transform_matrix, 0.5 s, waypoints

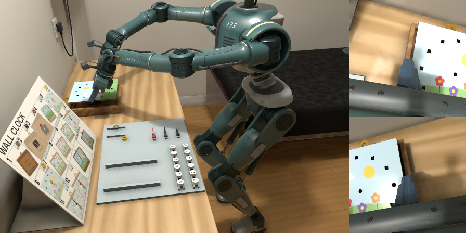R 678 -197 79, 52 -1 -86, -7 -100 -3, 0. L 695 21 80, 52 -7 -85, -10 -100 2, 0. Base. Camera 584 1227 690, -16 -84 -52, -98 21 -3
right matrix: 0.854 -0.066 0.516 0.678 -0.070 -0.997 -0.012 -0.197 0.516 -0.026 -0.856 0.079; gripper: 0.000
left matrix: 0.850 -0.097 0.518 0.695 -0.071 -0.995 -0.068 0.021 0.522 0.021 -0.853 0.080; gripper: 0.000
base: 0.000 0.000 0.000

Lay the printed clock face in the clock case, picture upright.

right matrix: 0.853 -0.058 0.518 0.678 -0.069 -0.998 0.002 -0.192 0.517 -0.038 -0.855 0.070
left matrix: 0.849 -0.106 0.518 0.693 -0.073 -0.994 -0.083 0.016 0.524 0.032 -0.851 0.070
